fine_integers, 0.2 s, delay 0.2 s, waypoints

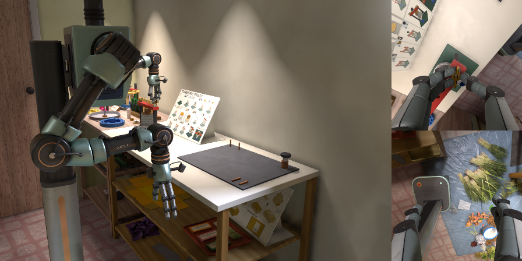R 185 -260 897, 0 -6 -100, 1 -100 6, 126, tips 0 -75 146, 12 74 147, -12 74 147. L 454 620 1077, 0 0 -100, -76 -65 0, 9, tips 0 15 145, 12 -11 147, -12 -11 146. Base. Camera -140 -1202 1426, 41 87 -27, 91 -42 1
18492,-26012,89746,30799,150,38,12610,0,-7494,14556,1152,7367,14672,-1151,7367,14672,45400,61999,107720,28502,-13204,73,874,0,1474,14528,1151,-1111,14656,-1151,-1111,14620,0,0,0

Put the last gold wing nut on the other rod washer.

18498,-26114,89717,30729,194,176,12610,0,-7487,14559,1151,7361,14675,-1151,7361,14675,45597,62115,107683,28420,-13329,-75,0,0,852,14286,1151,-632,14458,-1151,-743,14453,-2,-7,1
